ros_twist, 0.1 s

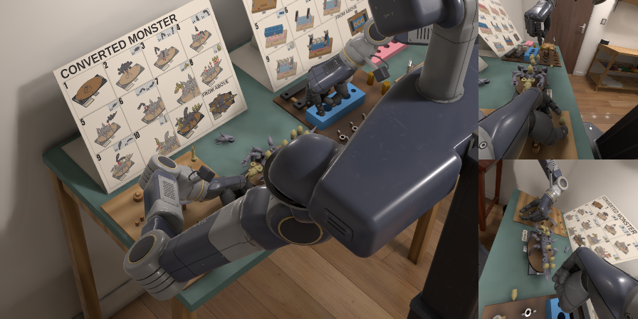R 428 -226 116, 0 0 -100, 50 86 0, 0, tips 21 44 80, 17 47 124, 7 44 75, -10 40 67, -22 38 60. L 354 49 26, -69 -16 -70, -23 97 0, 13, tips 15 -27 125, 15 -67 126, 7 -44 74, -10 -40 66, -21 -39 60. Base. Camera -402 787 1345, 50 -46 -73, -66 -75 1

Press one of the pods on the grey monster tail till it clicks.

right_twist: {linear: {x: 0.000, y: 0.000, z: 0.000}, angular: {x: 0.00, y: 0.00, z: 0.00}}
right_gripper: {position: 0.000}
right_thumb: {thumb_x: 0.000, thumb_y: 0.000, thumb_z: 0.000}
right_index: {index_x: 0.000, index_y: 0.000, index_z: 0.000}
right_middle: {middle_x: 0.000, middle_y: 0.000, middle_z: 0.000}
right_ring: {ring_x: 0.000, ring_y: 0.000, ring_z: 0.000}
right_little: {little_x: 0.000, little_y: 0.000, little_z: 0.000}
left_twist: {linear: {x: 0.017, y: 0.005, z: 0.072}, angular: {x: 0.00, y: 0.00, z: 0.00}}
left_gripper: {position: 0.014}
left_thumb: {thumb_x: 0.000, thumb_y: 0.000, thumb_z: 0.000}
left_index: {index_x: 0.000, index_y: 0.000, index_z: 0.000}
left_middle: {middle_x: 0.000, middle_y: 0.000, middle_z: 0.000}
left_ring: {ring_x: 0.000, ring_y: 0.000, ring_z: 0.000}
left_little: {little_x: 0.000, little_y: 0.000, little_z: 0.000}
cmd_vel: {linear: {x: 0.000, y: 0.000}, angular: {z: 0.00}}
